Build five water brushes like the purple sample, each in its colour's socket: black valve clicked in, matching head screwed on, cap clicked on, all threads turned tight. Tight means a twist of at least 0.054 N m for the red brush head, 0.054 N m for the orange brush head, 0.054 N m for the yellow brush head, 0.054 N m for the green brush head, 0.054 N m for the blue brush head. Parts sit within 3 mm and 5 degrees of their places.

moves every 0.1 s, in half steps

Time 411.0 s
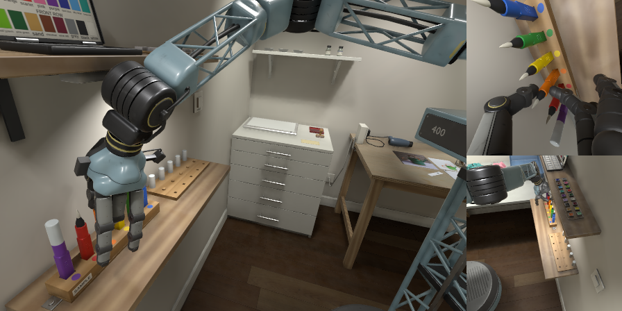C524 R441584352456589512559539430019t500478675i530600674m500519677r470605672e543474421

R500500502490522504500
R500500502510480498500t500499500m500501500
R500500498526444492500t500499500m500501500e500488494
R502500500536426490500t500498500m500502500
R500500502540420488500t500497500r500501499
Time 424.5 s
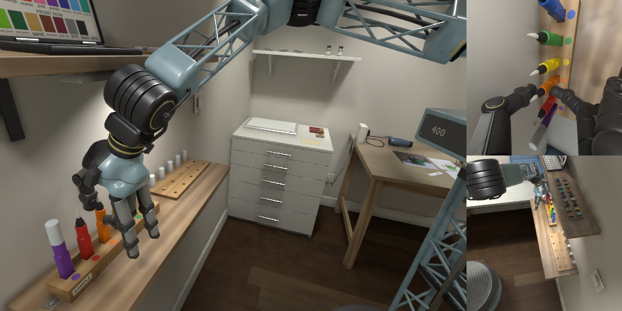C524 R441585352456589512584545470026t500474676i530618663m500523678r470613666e543469418

R502500498538424490500t500501500i500507494m500500501r500512490
R500500500534432490500t500504500m500496500e500488492
R500498502528442492500t500505500m500496500
R500500502510480496500i500502498m500495500r500502498
R500500500490522502500t500505500m500496500
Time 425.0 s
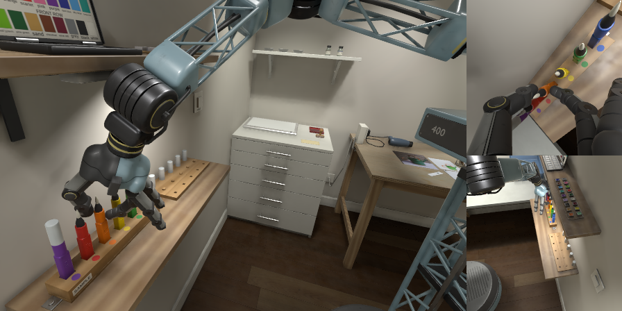C524 R441585352456589512586538533021t500477676i530624658m500521678r470625657e542466416

R500502498472554508500t500502499m500496498r500499501
R500500500466570510500t500505498i500498502m500490496r500494505
R500500502462576512500t500509496i500494505m500485494r500493506
R498500498462578512500i500491507m500487495r500492506e502524518
R500500500462578512500i500491507m500486496r500492506
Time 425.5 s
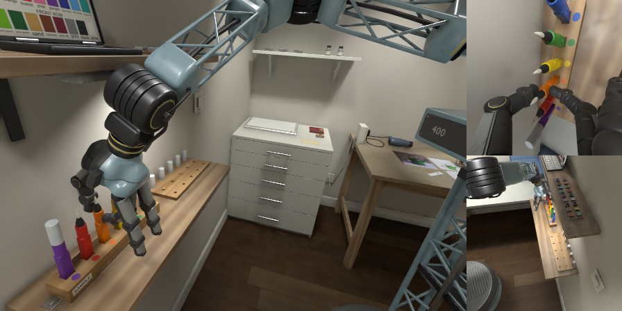C524 R441585352456589512586545477019t500477676i530619662m500519677r470619661e543470418

R500502500462576510500i500492506r500492506
R500500500464570510500t500504499i500499501m500493498r500498501
R500500500470562510500t500499500i500505497m500500499r500504497
hold
R500500500504492500500t500499500m500501500
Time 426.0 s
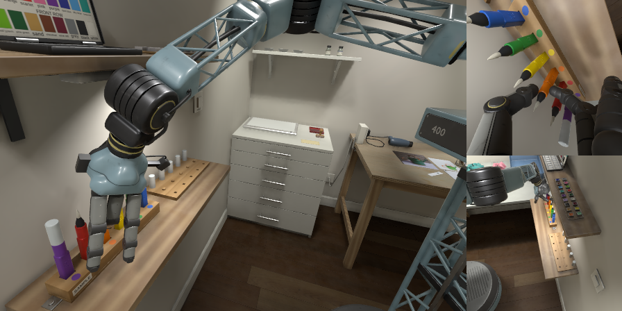C524 R441585352456589512550535421020t500477676i530615665m500520677r470616664e543474421

R500500500522454494500t500499500m500501500
R500500500534432490500t500498500m500502500r500501499e498484488
R500500500538424490500t500497500m500502500
R500500500538424488500m500502500
R500498500538424490500t500499500i500503498r500501499
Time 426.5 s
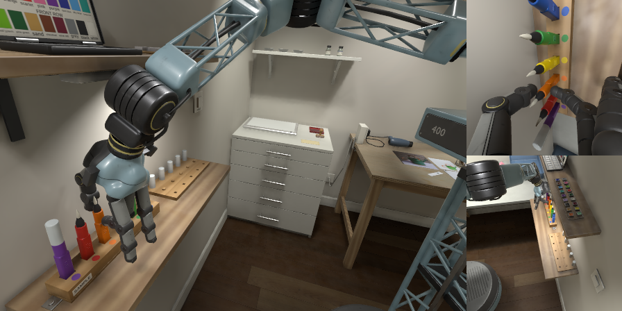C524 R441586352456589512584545469025t500474676i530616665m500522677r470618662e542470419

R500498498538424490500i500505496r500504497
R502502500536426490500t500502500i500509492m500499501r500507495e500486490
R500500500532434490500t500505500m500496501
R500500502526448492500
R500498500514472496500t500505500m500495500
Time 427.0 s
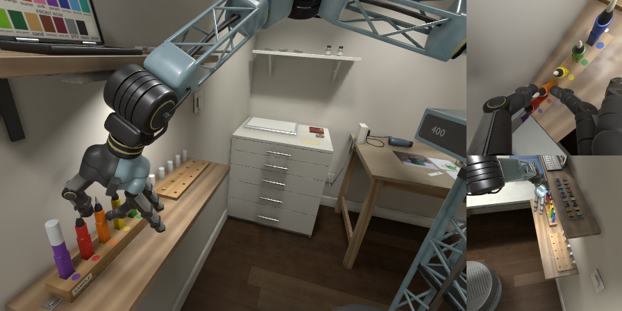C524 R441585352456589512586538535022t500476676i530621660m500521679r470625657e542466415

Rt500501500i500503497m500497499
Rt500504498i500501499m500491496r500498502
Rt500507497i500497503m500486494r500494505
Rt500509496i500493505m500485494r500492507
R500500500500500500500t500509497i500492506r500492507
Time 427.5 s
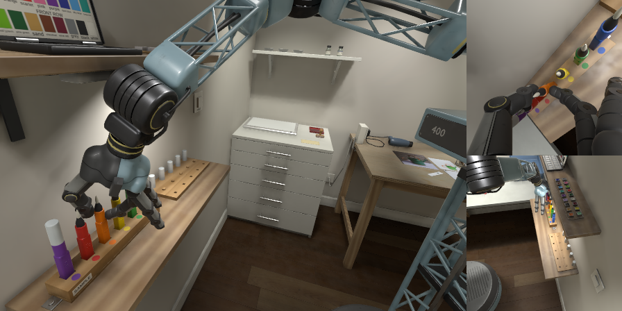C524 R441585352456589512585536538018t500478675i530619662m500519677r470621660e542465415

Ri500492506r500492506
R498500500492514502500i500492505r500492506
R498498498482534506500i500492505r500492505
R498500500474556508500i500494504r500492505
R500500500468570510500i500493504e500518512
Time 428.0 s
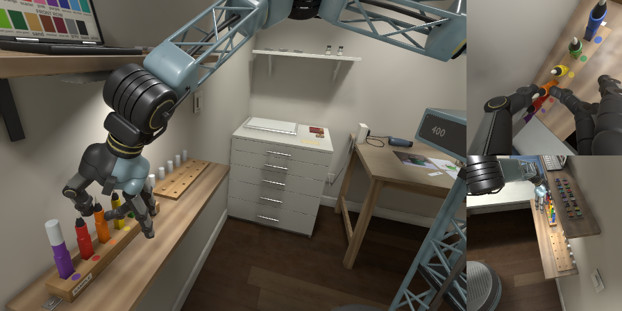C524 R441585352457589512590541516018t500478676i530606671m500519677r470608670e542466416

R500500500464576512500r500494504
R498500502462576512500i500497502r500494503
R498500502460578512500i500497501r500496502
R498502500460580512500
R498500498464574512500t500505498i500499500m500493498r500501500e502524516
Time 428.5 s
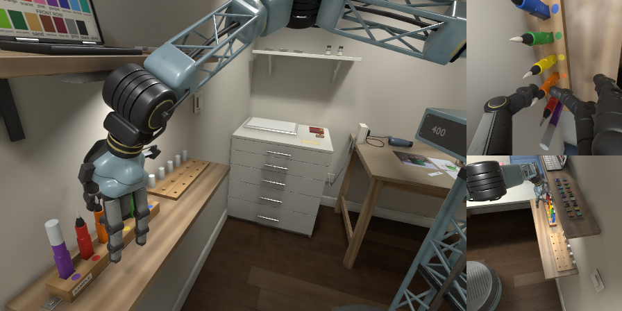C524 R441585352457589512571542443019t500477676i530599675m500519677r470601674e542471419

R500500500470564510500t500499500i500502499m500500501r500502499
R500500500484534506500m500501500
R500500502504492500500t500499500
R500502500522454494500t500499500m500501499
R500500500534430490500t500498500m500501500
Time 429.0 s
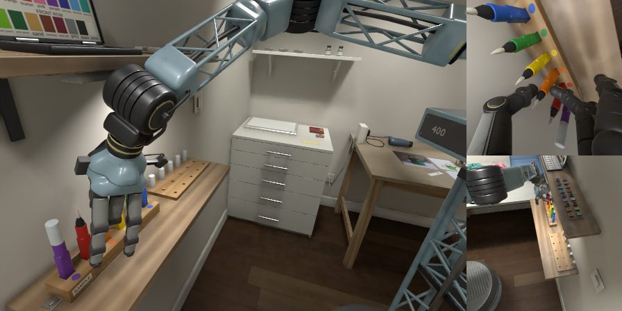C524 R441586352456589512561539431022t500476676i530601674m500521678r470603673e542473420

R500500500538422490500t500497500m500503500
R500500500540420490500
R500500500538422490500t500499500m500501500e500484490
R502498500538424488500i500509495m500501500r500508495
R502500500536428488500t500503500i500524483m500498500r500522484
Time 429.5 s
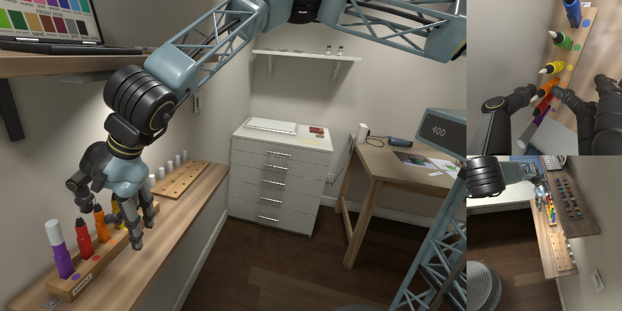C524 R441586352456589512590544500027t500473676i530603673m500523678r470604672e542468417

R500498498532434490500t500505500i500522484m500496500
R500500500520458494500t500505500
R500500502500500500500t500505500m500496500
R500500500480540506500t500501499m500498499
R500500498468564510500t500504498i500497503m500493497r500497502e500520514
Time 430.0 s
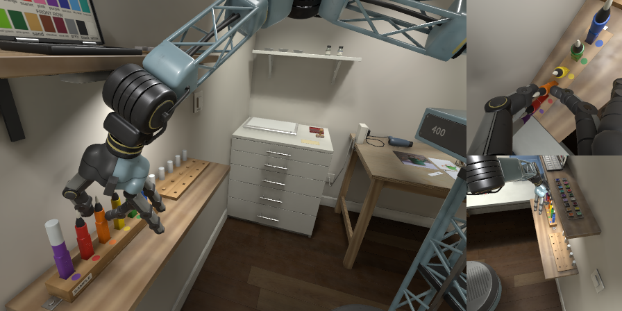C524 R441585352457589512589541521021t500477676i530624657m500521678r470624657e542466415

R500500500464574510500t500508497i500493506m500487495r500493506
R500500502462578510500t500509497m500486495r500493506
R500500500462578512500t500509497i500492506r500492506
R500502500462578512500i500492506r500492506
R500500500462578512500t500506498i500496503m500491497r500496503e502524516
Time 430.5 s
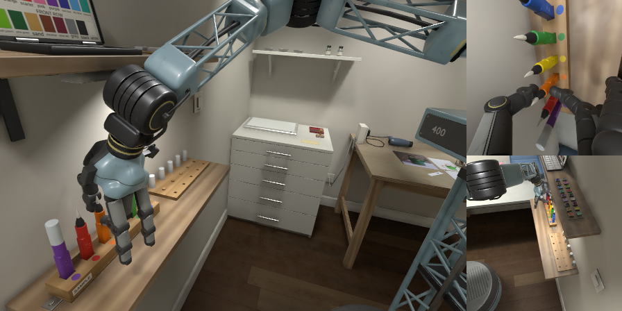C524 R441586352457589512575543449019t500478676i530615665m500520677r470614665e542471419

R498500500466568510500t500502499i500502499m500497499r500502498
R500500500476550508500t500499500i500505496m500501500r500505496
R500500500496508502500
R500500500516468496500t500498500m500501500r500503498
R500500500530438492500m500501500
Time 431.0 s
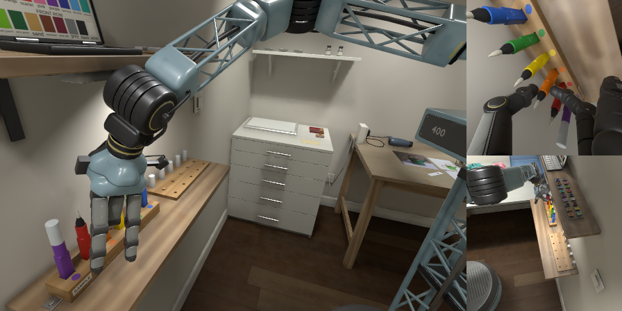C524 R441586352456589512558538428022t500476676i530614666m500521677r470617663e543473420

R500500500538424490500t500498500i500503498m500502500
R502500500540420488500i500503498m500502500e498484488
R500498500538422488500
R500500500538424488500t500499500i500505496r500501499
R500500500538424490500t500501500i500509492m500500501r500507494
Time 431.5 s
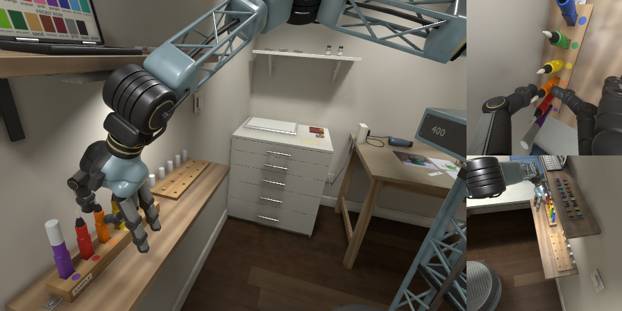C524 R441586352456589512588545487025t500475676i530616665m500523677r470618662e542468417

R500500498534432490500t500505500m500497501
R500498502526444492500
R500500502508484498500t500505500m500495500
R500500500488526504500t500501500m500497499
R500500498472556508500t500504498i500503498m500491496r500496503
